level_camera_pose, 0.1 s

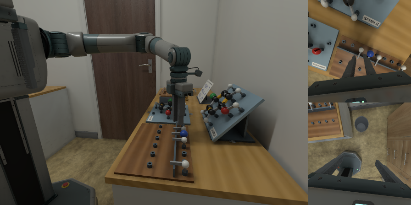R -300 49 261, 0 100 0, -42 0 -91, 128. L 97 259 586, 1 100 0, 38 -1 -93, 29. Base. Camera 337, -1 29 96, 100 2 0
R425512315500600500458500409128 L524565397501600500538499407029 B500500500

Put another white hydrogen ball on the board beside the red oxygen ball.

L526565382500600500507500400029
